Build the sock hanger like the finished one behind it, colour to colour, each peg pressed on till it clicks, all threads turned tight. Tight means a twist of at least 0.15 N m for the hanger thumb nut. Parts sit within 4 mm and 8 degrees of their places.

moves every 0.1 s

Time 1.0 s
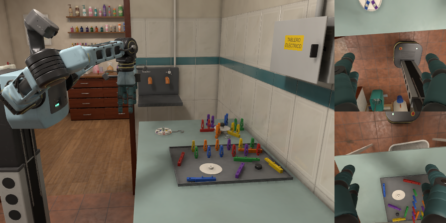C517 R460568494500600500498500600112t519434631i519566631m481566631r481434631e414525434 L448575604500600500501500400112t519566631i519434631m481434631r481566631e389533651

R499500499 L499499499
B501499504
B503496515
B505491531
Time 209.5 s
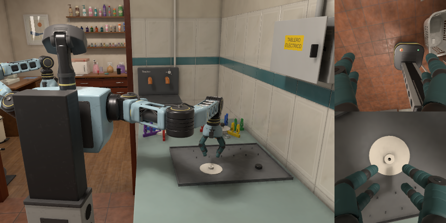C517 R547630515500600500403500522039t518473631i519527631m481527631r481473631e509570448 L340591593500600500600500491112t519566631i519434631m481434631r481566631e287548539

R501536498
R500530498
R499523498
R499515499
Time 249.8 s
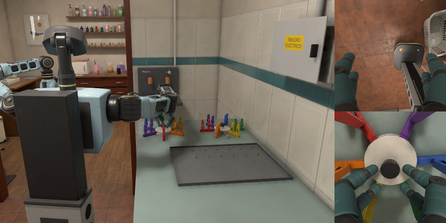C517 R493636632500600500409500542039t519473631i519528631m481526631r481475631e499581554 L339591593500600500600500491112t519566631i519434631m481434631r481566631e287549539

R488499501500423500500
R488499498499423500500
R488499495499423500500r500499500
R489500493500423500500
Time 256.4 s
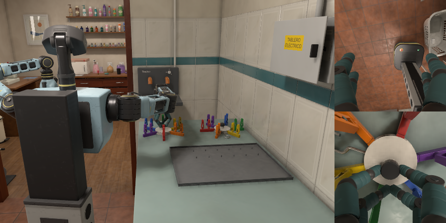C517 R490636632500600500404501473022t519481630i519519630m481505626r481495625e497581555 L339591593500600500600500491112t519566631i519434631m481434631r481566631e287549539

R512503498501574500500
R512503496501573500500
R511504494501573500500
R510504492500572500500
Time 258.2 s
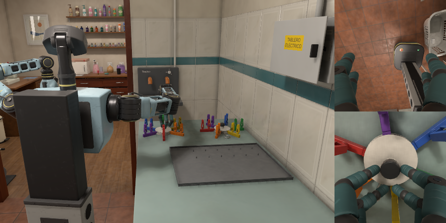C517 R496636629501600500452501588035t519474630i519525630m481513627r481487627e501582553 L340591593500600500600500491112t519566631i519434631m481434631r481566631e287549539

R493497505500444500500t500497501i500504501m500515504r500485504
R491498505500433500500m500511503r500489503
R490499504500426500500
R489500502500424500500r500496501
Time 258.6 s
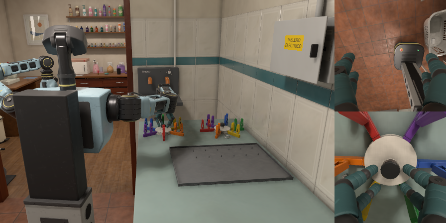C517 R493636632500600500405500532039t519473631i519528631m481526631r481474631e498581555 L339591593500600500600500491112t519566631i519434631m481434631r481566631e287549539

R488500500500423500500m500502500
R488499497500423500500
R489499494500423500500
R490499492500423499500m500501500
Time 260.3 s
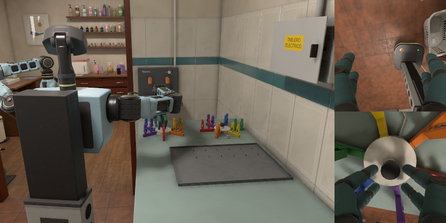C517 R487636626501600500536500407039t519473631i519528631m481527631r481473631e504581550 L340591593500600500600500491112t519566631i519434631m481434631r481566631e287549539

R500490498
R501481498
R502473498500503500500
R507466497500510500500
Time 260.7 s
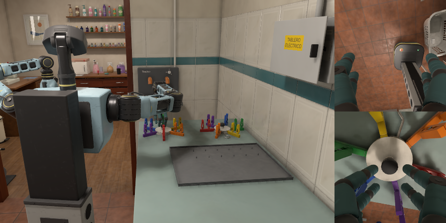C517 R487630625501600500534500406039t519473631i519528631m481527631r481473631e504579550 L340591593500600500600500491112t519566631i519434631m481434631r481566631e287549539

R514463495500519500500t500504500i500495500m500495500r500505500
R525468491500532500500
R534475489500542501500t500505500i500495500r500505500
R538485487500548501500t500501500i500498500m500499500r500502500e515492488
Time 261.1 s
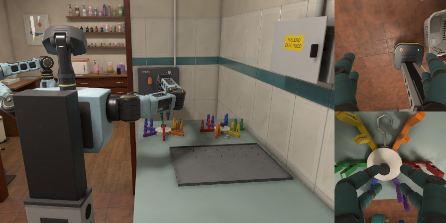C517 R495620623500600500499500400030t519478631i519523631m481523631r481478631e507575548 L339591593500600500600500491112t519566631i519434631m481434631r481566631e287549539

R538492488500547501500t500507498i500489497m500489497r500511497
R532497490500538500500t500502500i500498500m500498500r500502500
R523499492500528500500t500509498i500486496m500487496r500513496
R513499495500516500500t500498501i500503501m500503501r500497501
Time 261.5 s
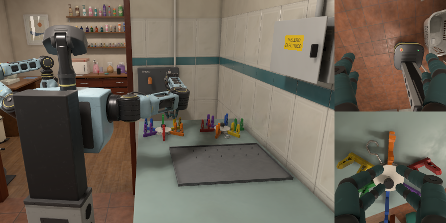C517 R505619620500600500458500409015t519484630i519515629m481515629r481486629e512574544 L340591593500600500600500491112t519566631i519434631m481434631r481566631e287549539

Rr500496501
Rm500506502
Ri500503501
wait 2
R500503499500501499500
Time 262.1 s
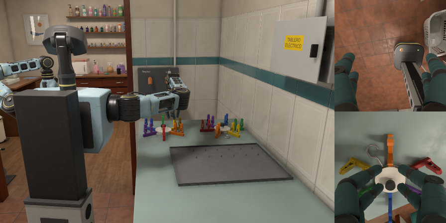C517 R506619619500600500455500411025t519479631i519520631m481520631r481480631e512574543 L340591593500600500600500491112t519566631i519434631m481434631r481566631e287549539

R500508499
R500515499
R500520499
R500521498500501500500
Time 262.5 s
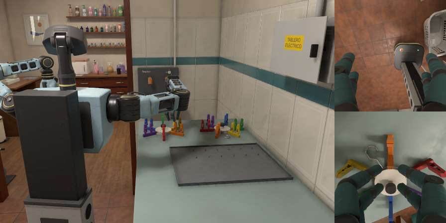C517 R506623620501600500454500411025t519479631i519520631m481520631r481480631e512575543 L340591593500600500600500491112t519566631i519434631m481434631r481566631e287549539

R500520498
R499516498
R499511499500500500500
R499506499
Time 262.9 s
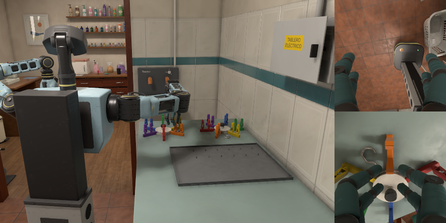C517 R506629619501600500453500412025t519479631i519520631m481520631r481480631e512577543 L340591593500600500600500491112t519566631i519434631m481434631r481566631e287549539

R500503499
hold
Rt500504500i500495500m500496500r500504500
hold
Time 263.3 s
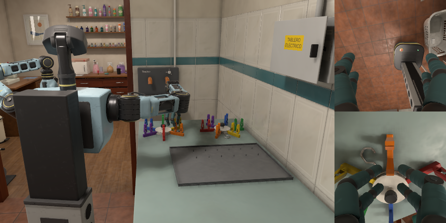C517 R506630619501600500453500412024t519480631i519520631m481520631r481481631e512578543 L340591593500600500600500491112t519566631i519434631m481434631r481566631e287549539

Rt500504500i500495500m500496500r500504500
Rt500504500i500495500m500496500r500504500
Rt500504500i500495500m500496500r500504500
Rt500504500i500495500m500496500r500504500
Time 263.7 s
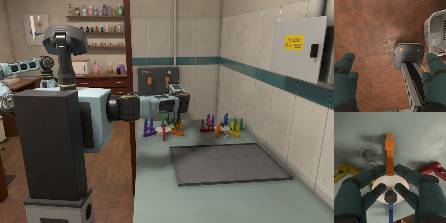C517 R506630619501600500453500412012t519485631i519514631m481515631r481486631e512578543 L340591593500600500600500491112t519566631i519434631m481434631r481566631e287549539

Rt500504500m500496500r500504500
Rt500501500i500498499m500499500r500501500
Rt500503498i500493497m500496498r500504498
Rt500503498m500496498r500504498
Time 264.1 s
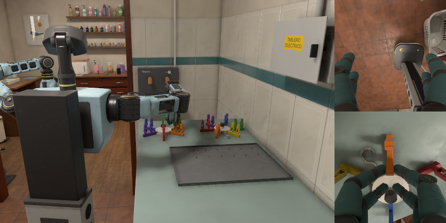C517 R506629619501600500453500412009t519487631i519512631m481511630r481490630e512578543 L340591593500600500600500491112t519566631i519434631m481434631r481566631e287549539

Rt500505498i500492497m500495498r500505498
hold
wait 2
R499499498500502500500
R499499498500504500500
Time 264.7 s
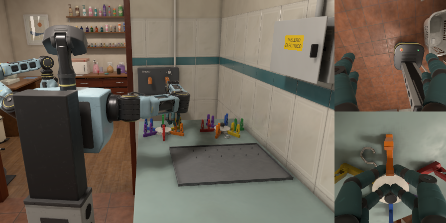C517 R506630619501600500453500412008t519487630i519512631m481507629r481493629e512578543 L340591593500600500600500491112t519566631i519434631m481434631r481566631e287549539

R499499497500506500500
R499499497500506500500
R499499497500505500500
hold
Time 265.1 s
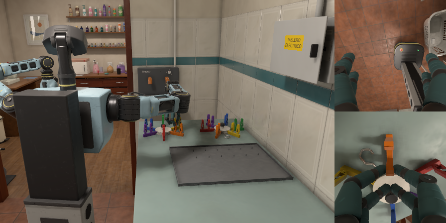C517 R506630619501600500447500415008t519487631i519511631m481507629r481493629e513578543 L340591593500600500600500491112t519566631i519434631m481434631r481566631e287549539

hold
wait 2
Rt500502500i500496499
Rt500499500i500499500m500499500r500499500
Rt500498500i500502500m500502500r500498500
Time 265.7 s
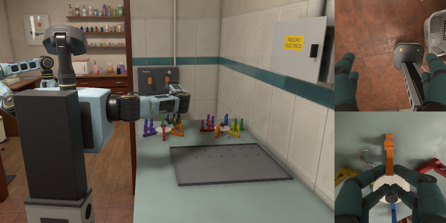C517 R506629619501600500446500416010t519486631i519512631m481507629r481492629e513578542 L340591593500600500600500491112t519566631i519434631m481434631r481566631e287549539

Rt500496499i500504499m500505500r500495500
Rt500493500i500509500m500509501r500491501
Rt500495500i500507500m500510501r500491501
Rm500508502r500492502
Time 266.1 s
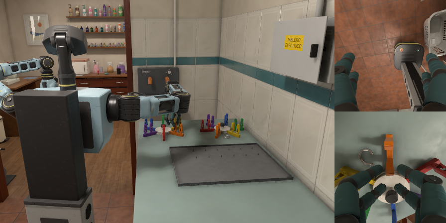C517 R506629619501600500446500416023t519480631i519519631m481516630r481484630e513578542 L340591593500600500600500491112t519566631i519434631m481434631r481566631e287549539

hold
Rm500503501r500497501
hold
R500498499
R500495499r500499500
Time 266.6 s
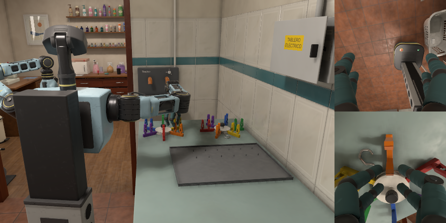C517 R506629619501600499446500416024t519480631i519520631m481520631r481480631e513578542 L340591593500600500600500491112t519566631i519434631m481434631r481566631e287549539

R499489499500501500500
R497483498500504500500
R493478496500512500500
R488476493500522500500
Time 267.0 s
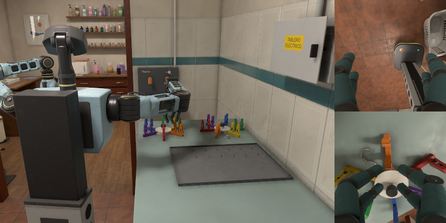C517 R504624618501600499440500420024t519480631i519520631m481520631r481480631e513576543 L340591593500600500600500491112t519566631i519434631m481434631r481566631e287549539

R482478489501535500500
R476484485501546500500
R473490484500552500500
R474495483500551501500
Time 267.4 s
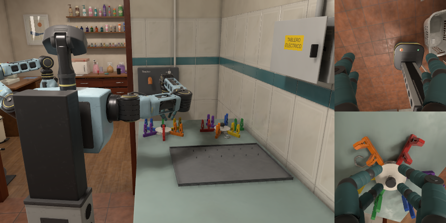C517 R497619615501600500409501458024t519480631i519520631m481520631r481480631e514575541 L340591593500600500600500491112t519566631i519434631m481434631r481566631e287549539

R479498485500544501500
R484499488500533501500
R490500492500522501500
R495500495
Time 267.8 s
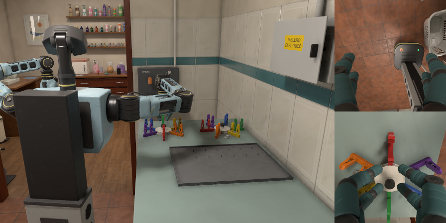C517 R492619611500600500400500493024t519480631i519520631m481520631r481480631e515576539 L340591593500600500600500491112t519566631i519434631m481434631r481566631e287549539

hold
hold
hold
hold
R500505498
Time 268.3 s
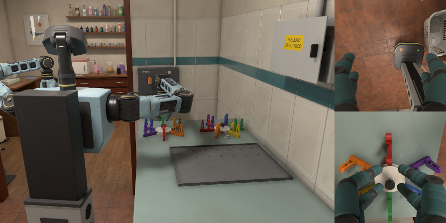C517 R491619611500600500400500496024t519480631i519520631m481520631r481480631e516576539 L340591593500600500600500491112t519566631i519434631m481434631r481566631e287549539

R500512498
R501520497499500499500
R501526498
R501524498
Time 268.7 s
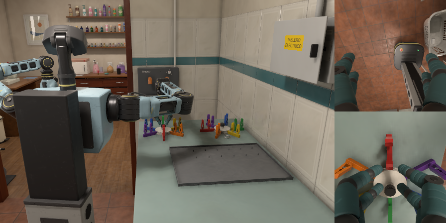C517 R492625611501600499400500496024t519480631i519520631m481520631r481480631e516578539 L340591593500600500600500491112t519566631i519434631m481434631r481566631e287549539

R500519499
hold
hold
R500501498
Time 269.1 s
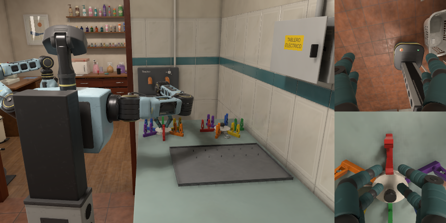C517 R492629611501600499400501496024t519480631i519520631m481520631r481480631e516579538 L340591593500600500600500491112t519566631i519434631m481434631r481566631e287549539

Rt500504500i500495500m500495500r500505500
hold
Rt500504500i500495500
Rt500504500i500495500m500495500r500505500
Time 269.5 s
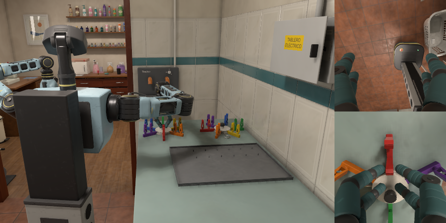C517 R492629610501600499400501496015t519484631i519516631m481515631r481484631e516579538 L340591593500600500600500491112t519566631i519434631m481434631r481566631e287549539

Rt500504500i500495500m500495500r500505500
Rt500504500i500495500
Rt500504500m500497500r500504500
Rt500502499i500496498m500497499r500503499
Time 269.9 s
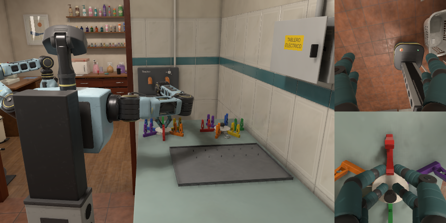C517 R492629610501600499400501496009t519487631i519513632m481511631r481489631e516579538 L340591593500600500600500491112t519566631i519434631m481434631r481566631e287549539

Rt500503499i500493497m500495498r500505498
hold
Rt500505498i500492497m500495498r500505498
Rr500503499
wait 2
R499499499500501500500
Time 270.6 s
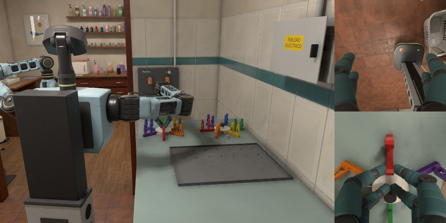C517 R492629610501600499400501496008t519488631i519512631m481507629r481493629e516579538 L340591593500600500600500491112t519566631i519434631m481434631r481566631e287549539

R499499499500503500500
R498499499500504500500
R499499499500504500500
hold
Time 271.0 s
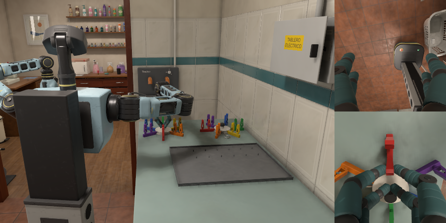C517 R491629611501600499400501499008t519488631i519512631m481507629r481493629e516580538 L340591593500600500600500491112t519566631i519434631m481434631r481566631e287549539

hold
hold
Rt500503499i500494498m500498499
Rt500501500i500498500m500499500r500501500
Rt500499500i500501500m500501500r500499500
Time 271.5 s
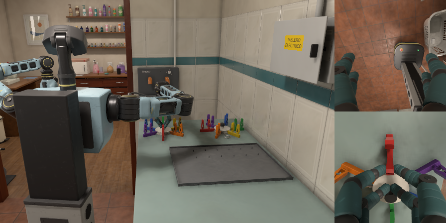C517 R491629611501600499400501500009t519487631i519512631m481507629r481493630e516580538 L340591593500600500600500491112t519566631i519434631m481434631r481566631e287549539

Rt500497500i500503500m500503500r500497500
Rt500495500i500505500m500505500r500495500
Rt500492500i500508500m500510501r500490501
Rt500495500m500510501r500490501
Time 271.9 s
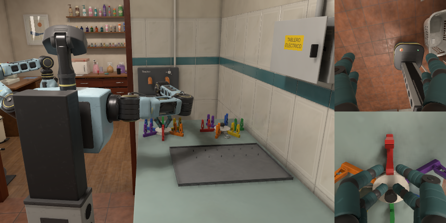C517 R491629611501600499400501500022t519480631i519518631m481514630r481486630e516580538 L340591593500600500600500491112t519566631i519434631m481434631r481566631e287549539

Rm500508501r500492501
Ri500501500m500505501
hold
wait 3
R500496499
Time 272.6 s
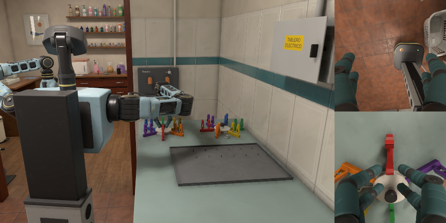C517 R491629611501600499400501500025t519479631i519520631m481520631r481480631e516580538 L340591593500600500600500491112t519566631i519434631m481434631r481566631e287549539

R499491499
R499482499501495500500
R498475499501487501500
R496474499500472501500e499488502
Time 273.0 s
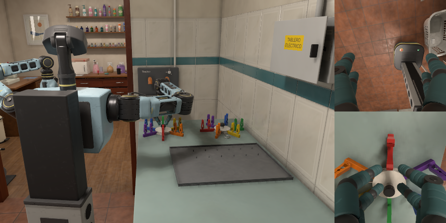C517 R491624611500600500400500492025t519479631i519520631m481520631r481480631e516578539 L340591593500600500600500491112t519566631i519434631m481434631r481566631e287549539

R495477499500457500500
R494486499500445500500
R494493498500438500500
R495497497500435500500
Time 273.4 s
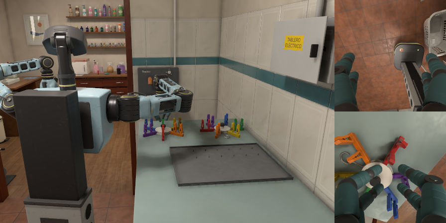C517 R489619611500600500423500437025t519479631i519520631m481520631r481480631e515575539 L340591593500600500600500491112t519566631i519434631m481434631r481566631e287549539

R496499496500433500500
R498499495500432500500
R500499494500432500500
R502499493500432500500
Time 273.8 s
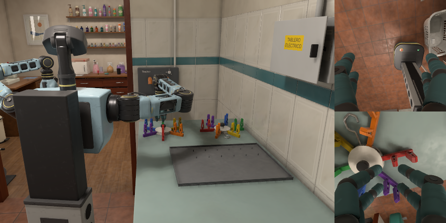C517 R488619609500600500488500401025t519479631i519520631m481520631r481480631e516575539 L340591593500600500600500491112t519566631i519434631m481434631r481566631e287549539

R503500493500432500500
R505500494500432500500
R507500495500433500500
R510499496500433500500
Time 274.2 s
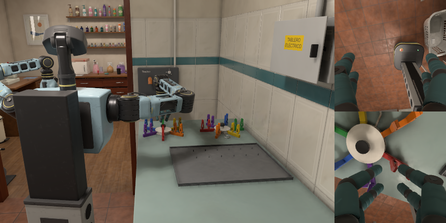C517 R490619608500600500560500420025t519479631i519520631m481520631r481480631e517575537 L340591593500600500600500491112t519566631i519434631m481434631r481566631e287549539

R511499497500433500500
R512499498500435500500
R511500500500439500500e502495498
R510500501500451500500e501496498
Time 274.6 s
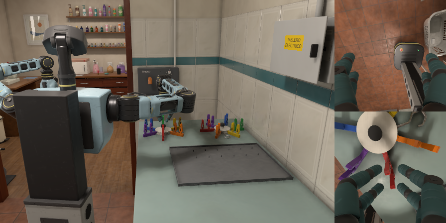C517 R493619607500600500596500471025t519479631i519520631m481520631r481480631e518575536 L340591593500600500600500491112t519566631i519434631m481434631r481566631e287549539

R507499501500464500500
R504499500500479500500
R502499499500489500500
hold
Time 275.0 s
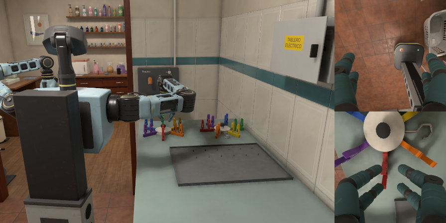C517 R495619608500600500600500504025t519479631i519520631m481520631r481480631e518574535 L340591593500600500600500491112t519566631i519434631m481434631r481566631e287549539

hold
hold
hold
B503501500
B512503500
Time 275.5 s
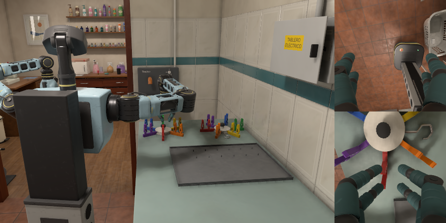C517 R495619608500600500600500504025t519479631i519520631m481520631r481480631e518574536 L340591593500600500600500491112t519566631i519434631m481434631r481566631e287549539

B524505500
R499501503500500500500 B536507500
B544509500
B547511500
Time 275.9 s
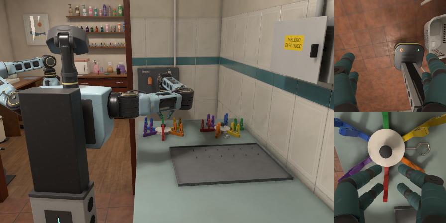C517 R494619622500600500600500504025t519479631i519520631m481520631r481480631e517574550 L338591607500600500600500491112t519566631i519434631m481434631r481566631e285549554

R499500500 B546511500
B541509500
B532507500
B521505500
